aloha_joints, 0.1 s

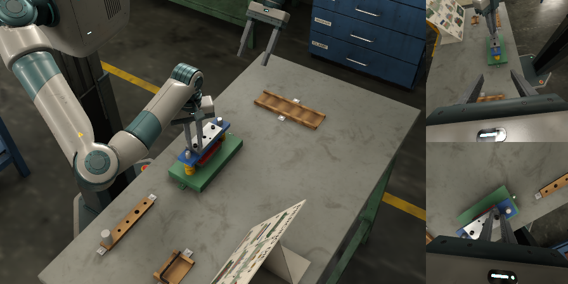R joints 56 23 -80 118 -119 100 133, 450 -42 125, 0 0 -100, -70 -72 0, 20. L joints 81 75 -100 117 -63 52 -66, 464 282 239, -2 -64 -77, -100 4 0, 79. Torso joints 896. Base. Camera 1090 -808 1214, -40 54 -74, 84 55 -6
[1.421, 1.308, -1.748, 2.040, -1.103, 0.909, -1.160, 0.62, 0.985, 0.404, -1.393, 2.053, -2.082, 1.746, 2.324, 0.15, 0.896, 0.000, 0.000, 0.000]

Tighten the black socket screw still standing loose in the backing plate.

[1.421, 1.308, -1.748, 2.040, -1.103, 0.909, -1.160, 0.62, 0.993, 0.408, -1.392, 2.065, -2.076, 1.751, 2.314, 0.21, 0.896, 0.000, 0.000, 0.000]
